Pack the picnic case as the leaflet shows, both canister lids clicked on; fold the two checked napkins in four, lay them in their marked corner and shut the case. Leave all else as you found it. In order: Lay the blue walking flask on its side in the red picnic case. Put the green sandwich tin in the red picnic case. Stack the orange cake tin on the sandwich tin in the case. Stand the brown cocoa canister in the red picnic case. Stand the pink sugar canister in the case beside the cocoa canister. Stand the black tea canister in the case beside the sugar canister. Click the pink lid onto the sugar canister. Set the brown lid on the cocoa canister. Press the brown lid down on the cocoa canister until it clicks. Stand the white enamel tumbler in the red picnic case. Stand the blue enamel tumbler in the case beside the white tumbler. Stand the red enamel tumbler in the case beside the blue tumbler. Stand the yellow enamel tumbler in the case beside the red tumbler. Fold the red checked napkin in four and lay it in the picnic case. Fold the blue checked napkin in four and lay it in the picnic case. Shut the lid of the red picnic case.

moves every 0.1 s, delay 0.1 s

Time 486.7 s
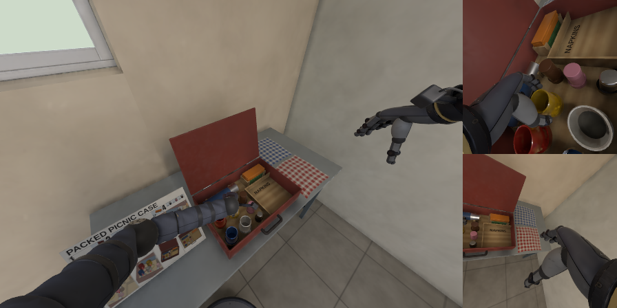C542 R598568335500600500494500600096t515488623i521606624m504606625r487607622l472604602e634574262 L503691356498600500496500400068t515495625i524412625m506412625r490459562l478460555e438614290 E497542

Lr500500502
Lr500500502l501500502
hold
Lr500501501l500500502
Lr500501501
R494506499e502498495 L499494500
R486515498500499500500e504496489 L499486499
R477525496500497500500e502502490 L498479498l501501501
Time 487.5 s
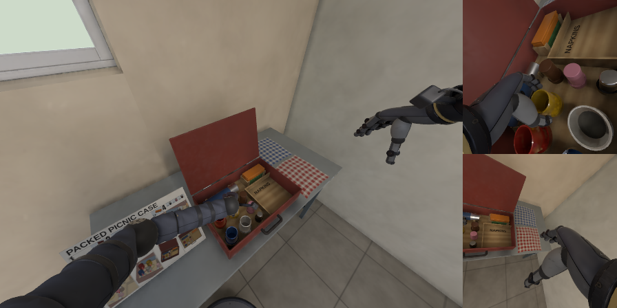C542 R597570334500600500494500600096t515488623i521606624m504606625r487607622l472604602e634573260 L502689356498600500496500400068t515495624i524412625m506412625r490460566l478460559e436614291 E497542

R471532495500496500500 L496476496500501500500
R468535495500496500500 L494474494
R468535495500497500500 L491474491500501500500
R467536495500497500500 L488476487500502500500e475492501
R468536495500497500500 L484479482499503500500e471492498
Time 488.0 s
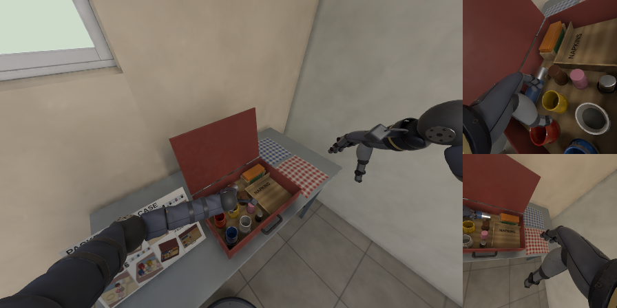C542 R583586332500600500489500599096t515488623i521606624m504606625r487607622l472604602e633579258 L500677353499600500495500400068t515495624i524412625m506412625r490460566l479461560e429611292 E497542

R468536495500496500500 L482481480499503499500e471493495
R468535495500496500500 L482482479500503499500e472494493
R467535495500496501500 L482482479500503500500
R468536495500497501500 L482482480
R468536495500497500500 L482482481499502500500
